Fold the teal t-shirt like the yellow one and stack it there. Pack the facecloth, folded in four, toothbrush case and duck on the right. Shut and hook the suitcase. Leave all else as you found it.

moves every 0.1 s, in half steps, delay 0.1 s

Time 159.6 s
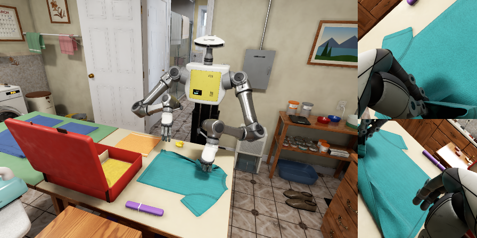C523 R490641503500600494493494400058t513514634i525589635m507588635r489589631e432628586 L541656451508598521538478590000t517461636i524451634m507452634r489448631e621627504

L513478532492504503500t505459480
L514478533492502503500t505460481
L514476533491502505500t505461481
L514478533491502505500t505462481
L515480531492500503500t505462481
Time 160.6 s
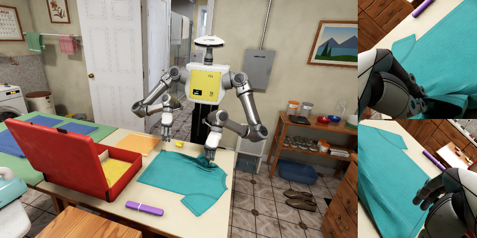C523 R490641503500600494493494400058t513514634i525589635m507588635r489589631e432628586 L547648464504600508540491591000t517457635i525447635m505451634r489448631e631632511

Lt505463481
Lt505464482
Lt505464481
Lt505464481
Lt505464482
Lt505464482
Lt505465482
L501492502t505465482
L501486504t505465482e501492491
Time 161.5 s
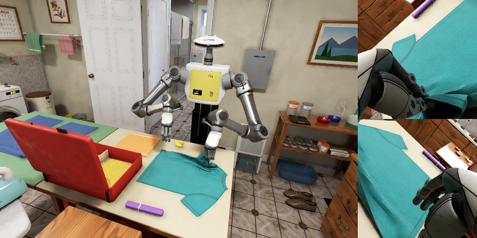C523 R490641503500600494493494400058t513514634i525589635m507588635r489589631e432628586 L547648464504600508540491591000t517456635i526448635m505451634r489448631e631632511

L501482504t504465482
L501480504t505465482
L501478504t504465482
Lt504465482
Lt504465482
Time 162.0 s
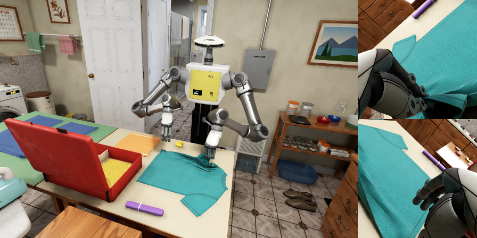C523 R490641503500600494493494400058t513514634i525589635m507588635r489589631e432628586 L547646464504600508540491591000t517456634i526447635m505451635r489448631e631631510

Lt504465482
Lt504465482
Lt504465482
L498484501t504466482
L498482501t504466482
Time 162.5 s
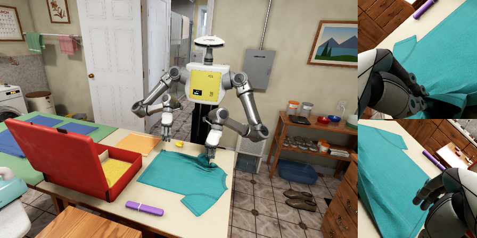C523 R490641503500600494493494400058t513514634i525589635m507588635r489589631e432628586 L547646464504600508540491591000t518454634i527446636m505448636r489448631e631631510

L501478502t504466482
L501476502t504466482
L501476502t504466482
Lt504466482
Lt504467482
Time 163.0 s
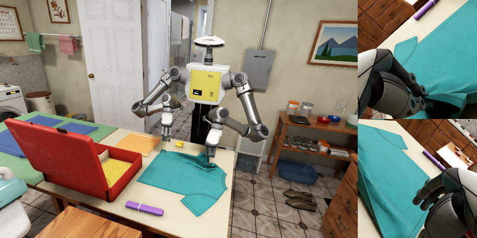C523 R490641503500600494493494400058t513514634i525589635m507588635r489589631e432628586 L547644464504600508540491591000t518454634i527446636m505454633r489448631e631631509

Lt504467482
Lt504467482
Lt504467482
Lt504467482
Lt504467482
Lt504467482
Lt504467482
R503498503498494501500 L499488503t504467482
R506500504497488499500 L499492503t504467482
R506500506497482499500 L499496503t504467482
R508502506497480499500 L499498503t504467482
R510502505497476499500 L501500502t504467482
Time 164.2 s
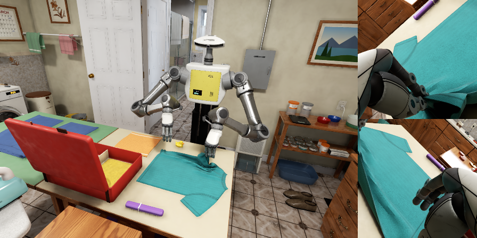C523 R491641504501600493503493400058t513514634i525589635m507588635r489589631e429627588 L547645464504600508540491591000t518454634i527446636m505455633r489448631e631631510

R510502505497474499500 L501502502t504467482
R510502505495472498500 Lt504467482
R512502504495470498500 Lt504467482
R512502504495468498500 Lt504467482
R513502502495468498500 Lt504467482
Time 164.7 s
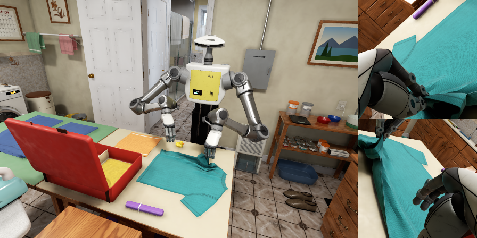C523 R494643504504599490529490405058t513514634i525589635m507588635r489589631e424623591 L547647464504600508540491591000t518454634i527445636m505455632r489448631e631631510

R514502504497468497500 Lt504467482
R514502504497468497500 Lt504467482
R512502504495468498500 Lt504467482
R512502504495468498500 Lt504467482
R512502504497470497500 Lt504467482
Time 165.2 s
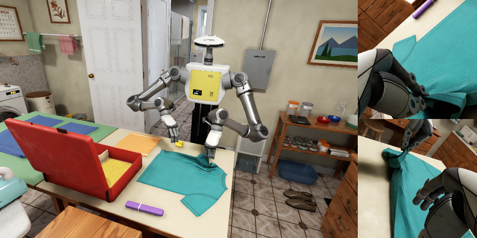C523 R497644504508599489552486416058t513514634i525589635m507588635r489589631e419617593 L547647464504600508540491591000t518454634i527445636m505455632r489448631e631631510

R512502504497472499500 Lt504467482
R511502502497474499500 Lt504467482
R510500503497476499500 Lt504467482
R508500504497480499500 Lt504467482
R508500504497484499500 Lt504467482
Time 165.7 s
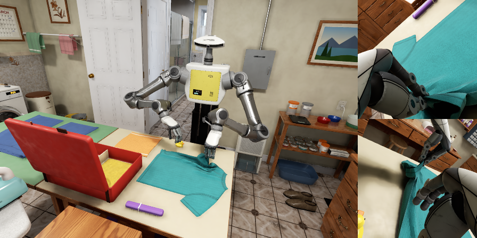C523 R500645505512599489572484432058t513514634i525589635m507588635r489589631e416610590 L547647464504600508540491591000t518454634i527445636m505455632r489448631e631631510

Lt504467482
R503498503499496498500 Lt504467482
Lt504467482
R501498502500500500500 Lt504467482
Lt504467482
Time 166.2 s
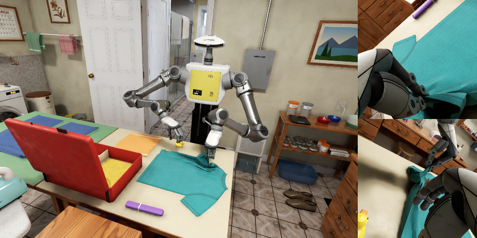C523 R501645505513598489574483435058t513514634i525589635m507588635r489589631e415609590 L547647464504600508540491591000t518454634i527445636m505455632r489448631e631631510

Lt504467482
Lt504467482
Lt504467482
Lt504467482
Lt504467482
Lt504467482
Lt504467482
Lt504467482
Lt504467483
Lt504467483
Lt504467482
Lt504467482
Lt504467482
Lt504467482
Lt504467482
R501496502500502500500 L501496504499500503500t504467483
R498492501501508502500 L503500509497502503500t504467483
R496488499503512501500 L506506513494502502500t504467482
R493486498503516501500 L508510516492502503500t504467482
R490484497503520503500 L506514519493502504500t504467483
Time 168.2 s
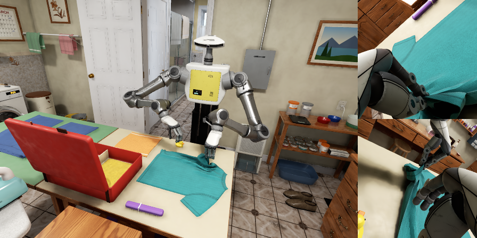C523 R499643504511599489568484428058t513514634i525589635m507588635r489589631e416610590 L548649466502600504542496591000t518453634i527445636m505455632r489448631e633633513

R490482497503522503500 L507520521491502505500t504468483
R492480494503522503500 L508522523491504505500t504468483
R492480494504524505500 L510522522491504505500t504468483
R490480495504522505500 L510522522491502505500t504468483
R490482495503522503500 L509522520493502504500t504468483
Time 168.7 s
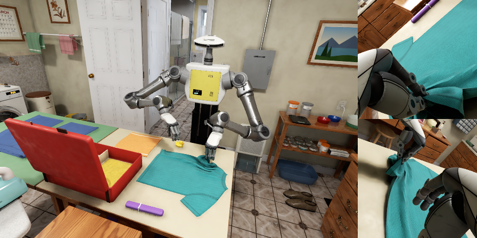C523 R497639503506599491554489417058t513514634i525589635m507588635r489589631e418612588 L549654471498600497544504590000t518453634i527445636m505455632r489448631e639637521

R492484496503518503500 L506518519492502503500t504468483
R493486498503516503500 L505514515492502503500t504468483
R495490498501512502500 L505510513t504468483
R497494499501506502500 L504504507499502503500t504468483
Lt504468483
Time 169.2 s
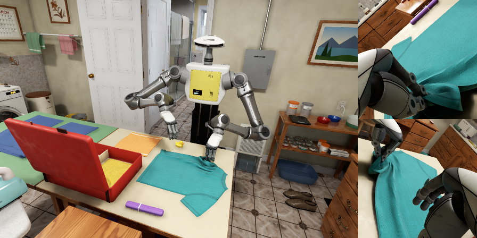C523 R495636502504600492543491410058t513514634i525589635m507588635r489589631e419613586 L550657474496600492545509589000t518453634i527445636m505455632r489448631e643639526

R501498502 Lt504468483
Lt504468483
Lt504468483
L500498500t504468483
L499498498t504468483 B499500500
L499498496t504468483 B497500500
L498498494t504468483 B496500500
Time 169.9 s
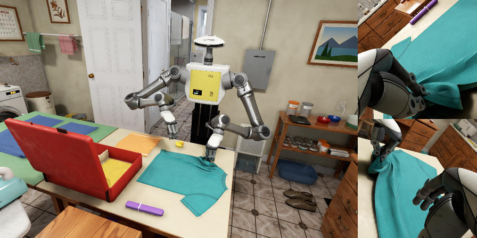C523 R495636502504600492544491410058t513514634i525589635m507588635r489589631e419613586 L550657473496600492545509589000t518453634i527445636m505455632r489448631e643639526

L497498492t504468483 B495500500
L497498491t504468483 B494500500
L495498487t504468483 B492500500
L495498485t504468483 B491500500
L494498483t504468483e494490483 B490500500
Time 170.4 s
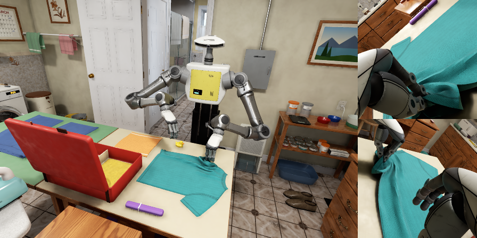C523 R496636506504600492544491410058t513514634i525589635m507588635r489589631e420613589 L550657473496600493545509589000t518453634i527445636m505455632r489448631e643639527

L494498481t504468483 B489500500
L495498479t504468483 B487500500
L494498477t504468483 B487500500
L492496475t504468483 B486500500
L491498474t504468483 B485500500
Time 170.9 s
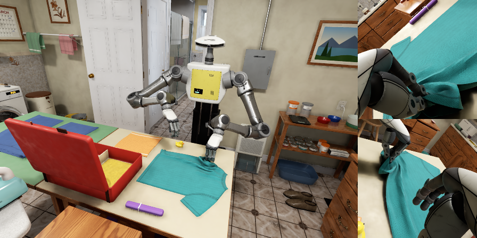C523 R498636511504600492544491410058t513514634i525589635m507588635r489589631e422612595 L550657473496600492545509589000t518453634i527445636m505455632r489448631e643637529

L491500474t504468483 B484500500
L492498471t504468483 B484500500
L490496470t504468483 B483500500
L490498470t504468483 B483500500
L490498470t504468483 B483500500
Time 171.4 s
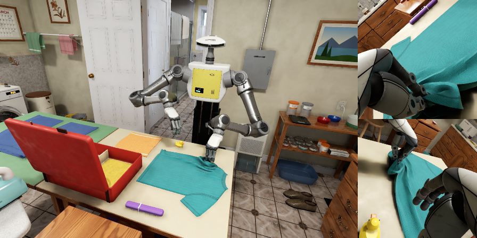C523 R500636519504600492544491410058t513514634i525589635m507588635r489589631e425613603 L550657473496600493545508589000t518453634i527445636m505455632r489448631e642635533

L489498468t504468483 B482500500
L489498468t504468483 B481500500
L492496469t504468483 B482500500
L492496469t504468483 B482500500
L490498465t504468483 B482500500
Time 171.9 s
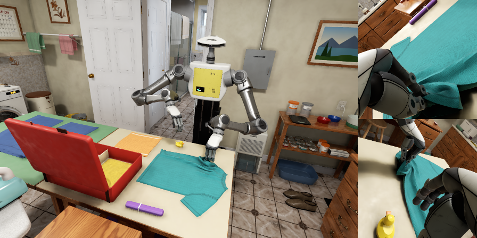C523 R503636528504600492544491410058t513514634i525589635m507588635r489589631e428612612 L550657474496600493545508589000t518453634i527445636m505455632r489448631e640632538

L489500468t504468483 B482500500
L490498470t504468483 B483500500
L490496470t504468483 B483500500
L492496471t504468483e485486480 B484500500
L491498474t504468483e485486482 B484500500
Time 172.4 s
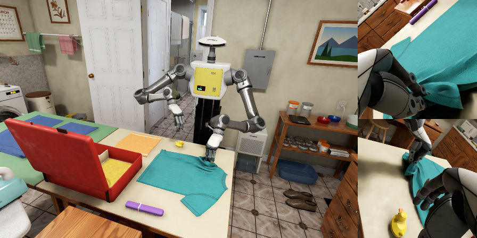C523 R506636536504600492544491410058t513514634i525589635m507588635r489589631e430613620 L550657473496600493545508589000t518453634i527445636m505455632r489448631e639630542

L491498474t504468483 B485500500
L492498475t504468483 B485500500
L493498475t504468483 B486500500
L495498479t504468483 B487500500
L495498480t504468483 B489500500
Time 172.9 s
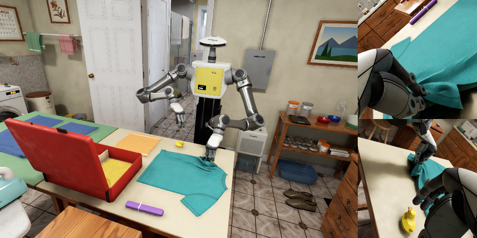C523 R509636544504600492544491410058t513514634i525589635m507588635r489589631e433613627 L550657474496600493545508589000t518453634i527445636m505455632r489448631e638627546

L494498481t504468483 B490500500
L494498483t504468483 B491500500
L495498487t504468483 B491500500
L497496491t504468483 B493500500
L497496492t504468483 B494500500
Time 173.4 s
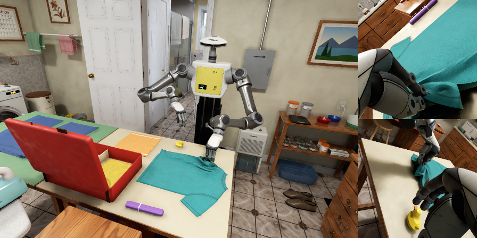C523 R510636548504600492544491410058t513514634i525589635m507588635r489589631e434613632 L550658474496600493545508589000t518453634i527445636m505455632r489448631e637626548

L499498492t504468483 B495500500
Lt504468483
L499498498t504468483 B498500500
L500498500t504468483
Lt504468483
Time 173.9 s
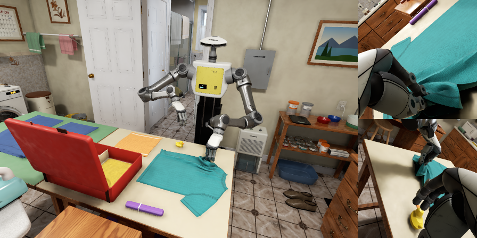C523 R511636549504600492544491410058t513514634i525589635m507588635r489589631e435613633 L550657474496600492545509589000t518453634i527445636m505455632r489448631e636625549

Lt504468483
Lt504468483
Lt504468483
Lt504468483
Lt504468483
Lt504468483
Lt504468483
Lt504468483
Lt504468483
Lt504468483
Lt504468483
Lt504468483
L502498506t504468483
L506500511498500501500t504468483
L508502516496500501500t504468483
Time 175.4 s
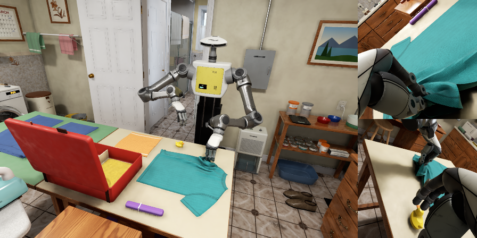C523 R511636549504600492544491410058t513514634i525589635m507588635r489589631e435613633 L550657474496600492545509589000t518453634i527445636m505455632r489448631e637626550

L509502520t504468483
L510502522497500503500t504468483
L511504526495500504500t504468483
L514506527494500502500t504468483
L514506529494500502500t504468483
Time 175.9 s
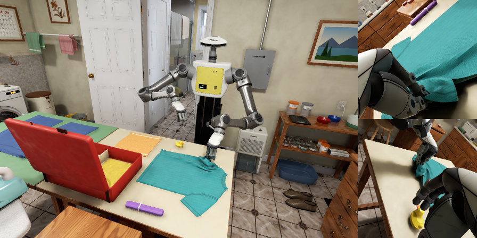C523 R511636550504600492544491410058t513514634i525589635m507588635r489589631e435613633 L552659479494599488545513588000t518453634i527445636m505455632r489448631e641630554

L512504530495500504500t504468483
L512506530495500504500t504468483
L512504528494500502500t504468483
L512504528494500502500t504468483
L511502526t504469483
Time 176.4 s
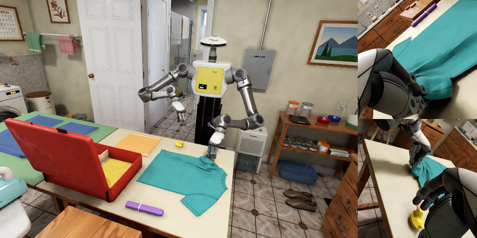C523 R511636549504600492544491410058t513514634i525589635m507588635r489589631e435613633 L555661486492598483544519588000t518451633i527444636m505456632r489448631e646634561

L510500524497502503500t504470484m500503498
L507498521t503471483
L506498517t503471484
Lt503472484
Lt503472484
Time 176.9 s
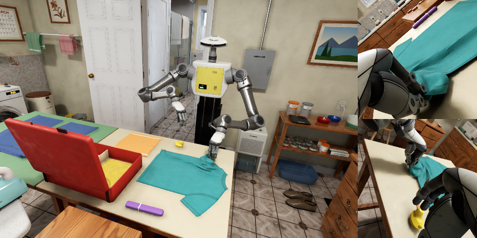C523 R511636549504600492544492410058t513514634i525589635m507588635r489589631e435613633 L557661488490598481544521587000t519449633i528442637m505457631r489449631e648636563

Lt503472485
Lt503473485
L503494514t503473485
L505494520t503473485
L507496527t503473485
L508496531t503473485
L511496532t503473485
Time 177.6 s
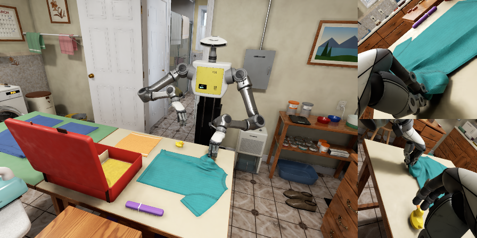C523 R511636549504600492544492410058t513514634i525589635m507588635r489589631e435613633 L557662490490598481544521587000t519449633i528441637m505457631r489449631e650637565

L512494534t503473485
L513496538t503473485e515502507
L512496540502500499500t503473485e516502509
L514496540t503473485
L513494538t503473485
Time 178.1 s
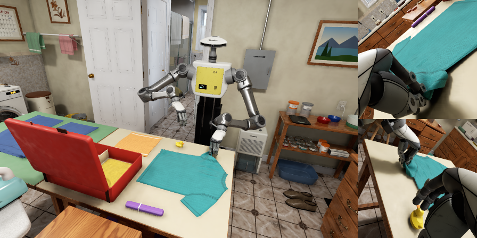C523 R510636549504600492544492410058t513514634i525589635m507588635r489589631e435612633 L560661497490598481544521587000t519448632i528441637m505457631r489449631e653638568

L513496538t503473485
L513496538t503473485
L512496536t503473485
L512496534t503473485
L508494531t503473485
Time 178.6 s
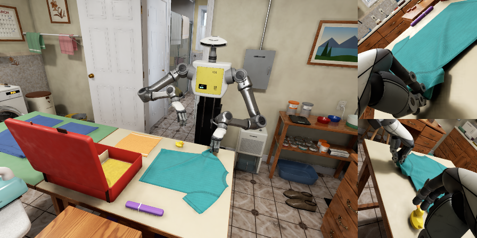C523 R511636549504600492544492410058t513514634i525589635m507588635r489589631e435613633 L562661503491598481544521587000t519448632i528441637m505458631r489449631e657640573

L508496529t503473485
L508496523t503474485
Lt503474485
Lt503474485
Lt503474485
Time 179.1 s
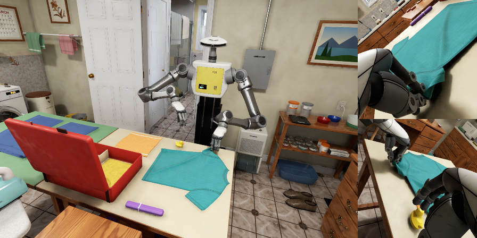C523 R510636549504600492544492410058t513514634i525589635m507588635r489589631e435613633 L564662507491598481544521587000t519448632i528441637m505458631r489449631e658640574

Lt503474485
Lt503474485
L503496516t503474485
L503496520t503474485
L505496526t503474485
L503494528t503474485
L505496532t503474485
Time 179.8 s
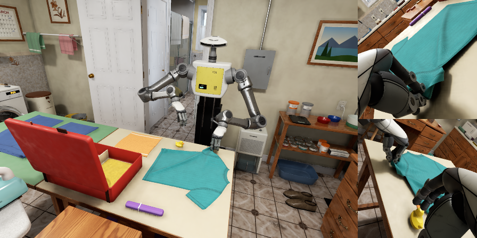C523 R511636549504600492544492410058t513514634i525589635m507588635r489589631e435613633 L564661509491598481544521587000t519448632i528441637m505458631r489449631e658641576

L506496536t503474485
L507496538t503474485
L507496538t503474485
L505496539t503474485
L505496539t503474485e510500509
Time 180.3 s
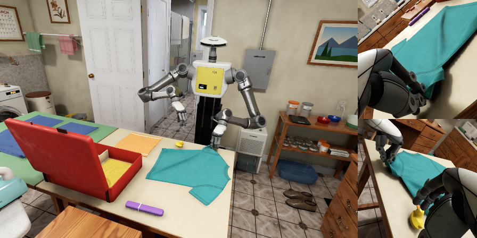C523 R511636549504600492544492410058t513514634i525589635m507588635r489589631e435613633 L565662516491598481544521587000t519448632i528441637m505458631r489449631e660643580

L505496539t503474485
L506496536t503474485
L505498534t503474485
L505496532t503474485
L504496530t503474485
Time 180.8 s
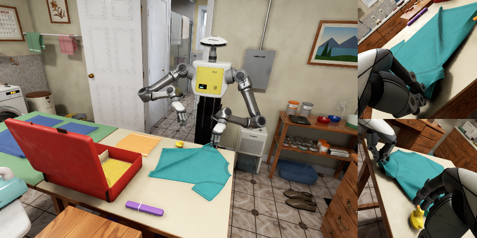C523 R511636549504600492544492410058t513514634i525589635m507588635r489589631e435612633 L566662522491598481544521587000t519448632i528441637m505458630r489449631e661644583

L503496528t503474485
Lt503474485
Lt503474485
L502496512t503474485
Lt503474485
Lt503474485
Lt503474485
L501496516t503474485
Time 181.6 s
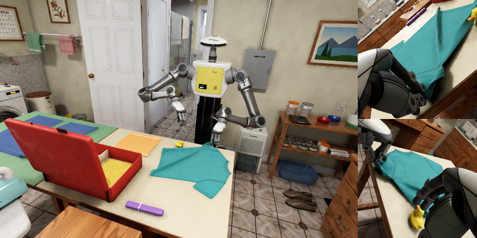C523 R511636549504600492544492410058t513514634i525589635m507588635r489589631e435612633 L566662524491598481544521587000t519448632i528441637m505458630r489449631e662644585

L503496520t503474485
L503496527t503474485
L503496528t503474485
L503496533t503474485
L503498535t503474485
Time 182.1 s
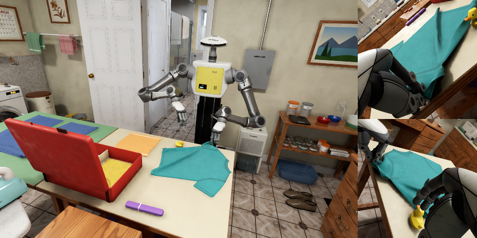C523 R511636549504600492544492410058t513514634i525589635m507588635r489589631e435612633 L567662528491598481544521587000t519448632i528441637m505458630r489449631e662645587

L504498537t503474485
L505498534t503474485
L505496532t503474485
L505496532t503474485
L504498530t503474485
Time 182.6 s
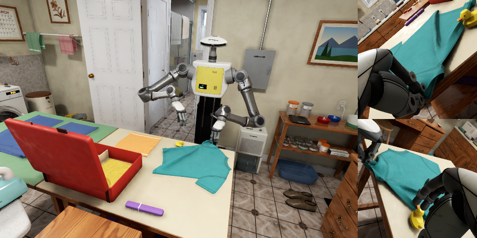C523 R511636549504600492544492410058t513514634i525589635m507588635r489589631e435612633 L568662534491598481544521587000t519448632i528440637m505458630r489449631e663647591

L503498527t503474485
L501498521t503474485
Lt503474485e504496494
L502496512t503474485
Lt503474485
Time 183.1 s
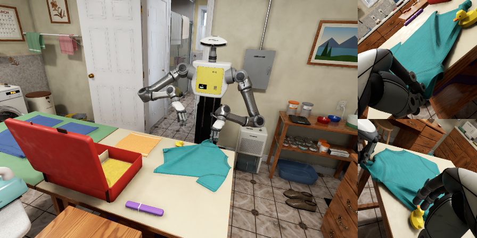C523 R511636549504600492544492410058t513514634i525589635m507588635r489589631e435612633 L568662536491598481544521587000t519448632i528440637m505458630r489449631e664647592

Lt503474485
L502496512t503474485
L502496518t503474485
L504498524t503474485
L503498528t503474485
L504498530t503474485
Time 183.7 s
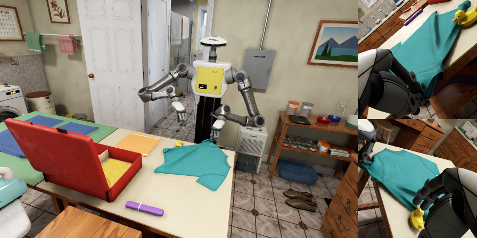C523 R511636549504600492544492410058t513514634i525589635m507588635r489589631e435612633 L568662537491598481544521587000t519447632i528440637m505458630r489449631e664647594

L504498530t503474485
L505498528t503474485
Lt503474485
Lt503474485
L502498512t503474485
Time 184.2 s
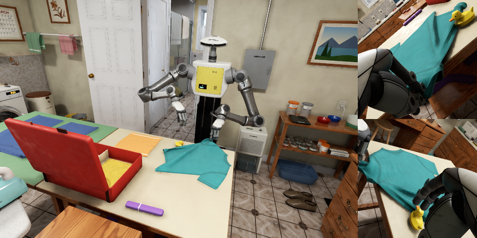C523 R510636549504600492544492410058t513514634i525589635m507588635r489589631e435612633 L568663541491598481544521587000t519447632i529440637m505458630r489449631e664648596

Lt503474485
Lt503474485
L503496516t503474485
L505496521t503474485
L507498525t503474485
L508498525t503475485
L508496525t503475485
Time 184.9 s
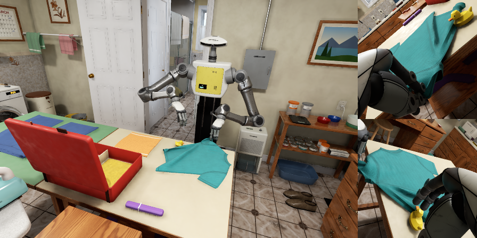C523 R510636549504600492544492410058t513514634i525589635m507588635r489589631e435612633 L569663543491598481544521587000t519447632i529439638m505458630r489449631e665648598

L508496523t503475485
Lt503475485
Lt502476486
Lt502475486
Lt502475486
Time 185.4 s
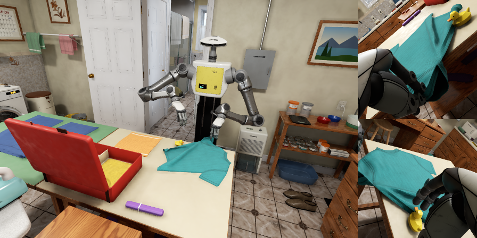C523 R511636550504600492544491410058t513514634i525589635m507588635r489589631e435612633 L569662546490598481544521587000t519446632i529439638m505458630r489449631e666648599

Lt502475486
Lt503475486
Lt503475486
Lt503475486
Lt503475486
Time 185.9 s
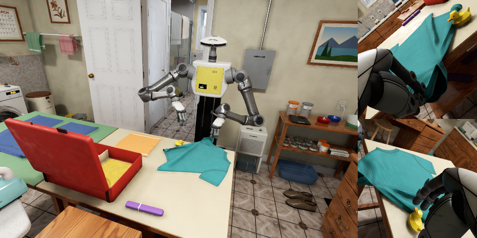C523 R510636550504600492544491410058t513514634i525589635m507588635r489589631e435612633 L569662545490598482544521587000t519446632i529439638m505458630r489449631e666648599

Lt503475486
Lt503475486
Lt503475486
L503500503t503475486
Lt503475486
Rt499497501i500503501m500502500r500498500 Lt503475486
Rt498490502i500511502m500508501r499483495 Lt503475486
Rt497483501i500515501m500516501r499465478 Lt503475486
Rt497481498i501519498m500520500r500458454 Lt503475486
Rt498486497m500516499r501472451 Lt503475486
Lt503475486
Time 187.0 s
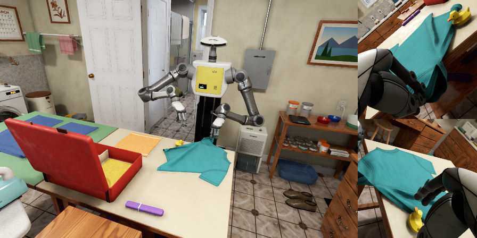C523 R510636550504600492544491410096t509495634i525608636m507607636r488547597e435612633 L569662545490598482544521587000t519446632i529439638m505458630r489449631e666648599

Lt503475486
Rt500499500r501500494 Lt503475486
Rt501505501i500496501m500498500r500501495 Lt503475486
R502502495500506500500t501509501i500492501m500495500 Lt503475486
R502506487502514499500t502511501i500490501m500491500 Lt503475486
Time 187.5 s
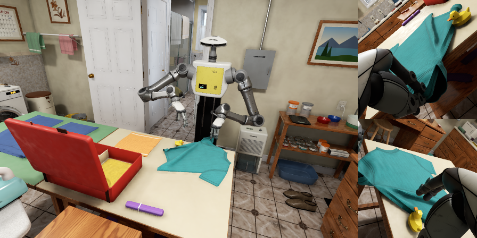C523 R510636549504600492542491410098t509494634i526608636m507610635r489544572e435613633 L569662545490598482544521587000t519446632i529439638m505458630r489449631e666648599

R502510480502520499500t502511500i500489500m500490500 Lt503475486
R502512476503524501500t502511500i500490499m500489500 Lt503475486
R504514473503526501500t502511500i500490499m500489500 Lt503475486
R502514470503528501500t502511500i500491500m500489500 Lt503475486
R502516468503532501500t501504500m500489500 Lt503475486
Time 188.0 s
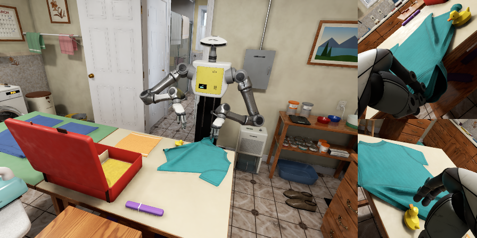C523 R510640542503600494523494403064t512512634i526591635m507593635r489544571e442619627 L569662545490598482544521587000t519446632i529439638m505458630r489449631e666648599

R501516466503534501500t501503500i500494500m500495500 Lt503475486
R503516465503534501500t500499500i500499500m501500500 Lt503475486
R503518465503534501500t500507500i500496500m500498500r500500499 Lt503475486
R503518465503534501500t500501500i500499500m500498500r501500500 Lt503475486
R503518465503534501500t500502500m500499500 Lt503475486
